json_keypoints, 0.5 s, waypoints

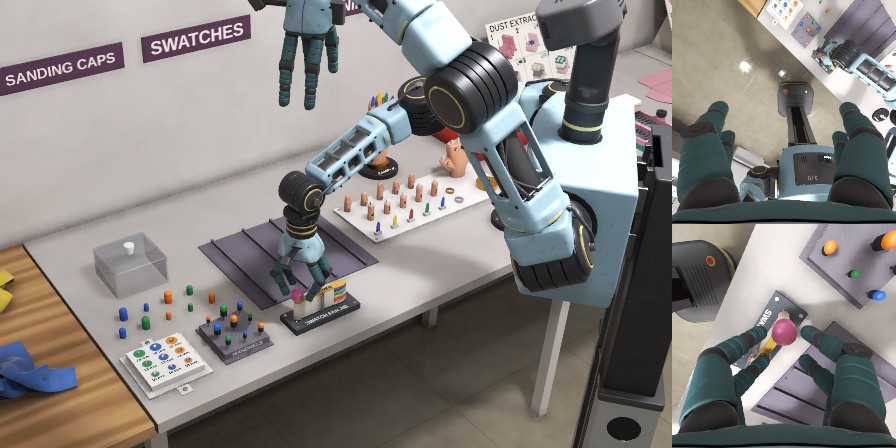R 524 -68 78, 0 0 -100, 100 -8 0, 34, tips 19 -25 131, 19 25 131, -19 25 131, -19 -25 131. L 454 142 624, 0 0 -100, 0 -100 0, 112, tips 19 66 131, 19 -66 131, -19 -66 131, -19 66 131. Base. Camera 130 1310 1168, 19 -81 -55, -97 -25 3
{"right": {"points": [523.6, -67.8, 198.0, 496.9, -65.9, 77.9, 550.8, -70.2, 78.0], "thumb": [18.8, -25.1, 130.9], "index": [18.6, 25.2, 131.1], "middle": [-18.6, 24.9, 131.2], "ring": [-18.6, -24.7, 130.9]}, "left": {"points": [453.9, 141.5, 744.0, 453.6, 75.7, 624.0, 453.6, 207.4, 624.1], "thumb": [18.6, 66.1, 131.1], "index": [18.6, -66.1, 131.0], "middle": [-18.6, -66.1, 131.0], "ring": [-18.6, 66.1, 131.0]}, "base": [0.0, 0.0, 0.000]}

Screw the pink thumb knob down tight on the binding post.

{"right": {"points": [528.5, -68.0, 197.6, 502.0, -73.1, 77.6, 555.0, -63.2, 77.6], "thumb": [18.8, -25.2, 130.9], "index": [18.6, 25.6, 131.0], "middle": [-18.6, 24.4, 130.8], "ring": [-18.6, -24.3, 131.0]}, "left": {"points": [453.7, 141.4, 744.0, 453.5, 75.7, 624.0, 453.5, 207.4, 624.1]}, "base": [0.2, 0.1, 0.000]}
